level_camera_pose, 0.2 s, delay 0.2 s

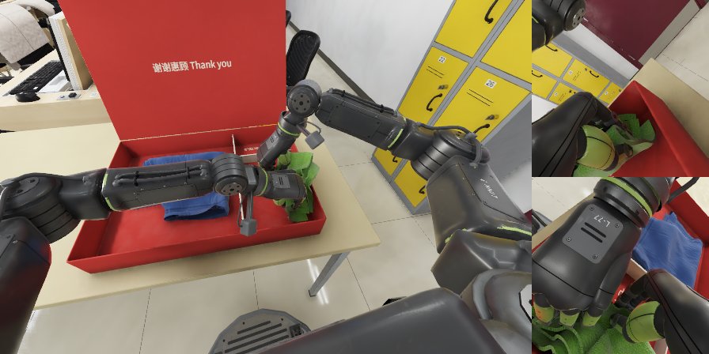R 38 431 383, 27 96 6, -94 27 -21, 2, tips 17 42 123, 20 60 127, 3 58 127, -12 49 122, -28 51 109. L 70 457 305, 19 95 24, -97 22 -12, 5, tips 14 -32 125, 22 -51 126, 5 -53 126, -12 -48 122, -27 -52 108. Base. Head -16 49. Camera 522, 0 75 66, 100 0 0
R510608346527596506406527479002t500500500i500500500m500500500r500500500l500500500 L517614326519595524403522488005t500500500i500500500m500500500r500500500l500500500 B500500500 E500500

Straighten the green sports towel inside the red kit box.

R503614345526597506406526479000t504533482i500475489m502487494 L512619326517596524403521488000t507458479i497522489m500513493r501505497
